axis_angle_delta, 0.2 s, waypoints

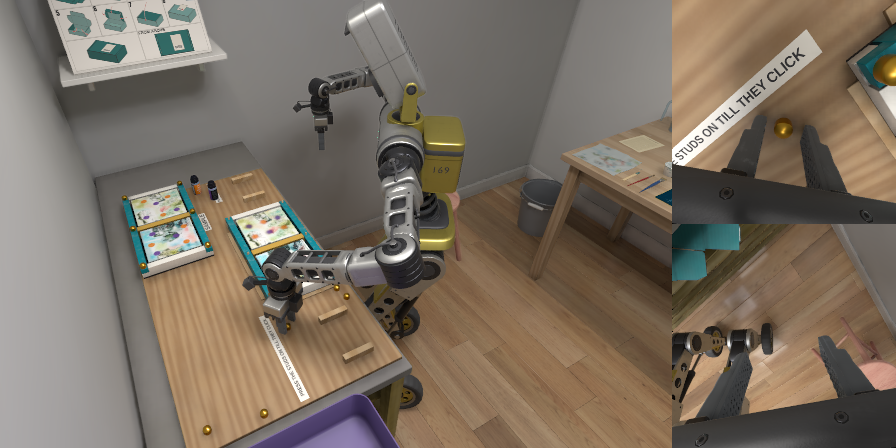R 329 -309 133, 0 0 -100, 17 -99 0, 66. L 313 460 32, -1 0 -100, -31 -95 0, 35. Base. Camera 100 1150 944, 9 -77 -63, -99 -11 -1

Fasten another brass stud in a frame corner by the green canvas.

left position: 0.0 0.0 -0.7; rotation: -0.98 -0.22 -0.03 0.5
base: 0.0 0.0 0.0
